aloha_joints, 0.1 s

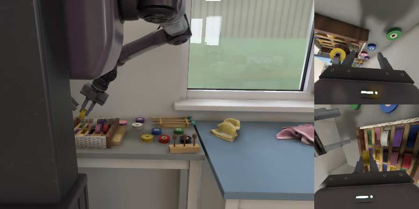R joints 80 18 -108 86 -39 4 -22, 471 96 114, 1 53 -85, -2 -85 -53, 18. L joints 75 49 -102 78 -39 25 47, 562 174 113, 12 -62 -78, 97 22 -3, 68. Torso joints 799. Camera -468 -228 411, 96 0 -27, 0 -100 1
[1.315, 0.859, -1.775, 1.364, -0.682, 0.428, 0.824, 0.62, 1.398, 0.309, -1.883, 1.502, -0.673, 0.067, -0.381, 0.16, 0.799]

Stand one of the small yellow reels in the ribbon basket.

[1.297, 0.792, -1.756, 1.270, -0.686, 0.365, 0.900, 0.62, 1.456, 0.278, -1.900, 1.581, -0.819, -0.009, -0.278, 0.00, 0.799]
